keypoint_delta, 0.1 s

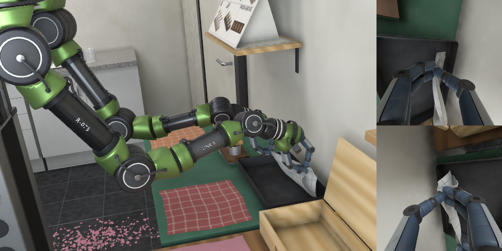R 298 572 1040, 49 87 8, -85 50 -14, 0, tips 0 2 142, 12 15 146, -12 17 145. L 231 603 1240, 48 88 8, 86 -48 16, 0, tips 0 -3 142, 12 -15 145, -12 -17 145. Base. Camera 695, -4 37 93, 100 10 0

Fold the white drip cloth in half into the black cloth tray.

R498510499499500500499500500t500509495i500491497m500494498 L500501501t500492495i500509497m500505499 B500500500
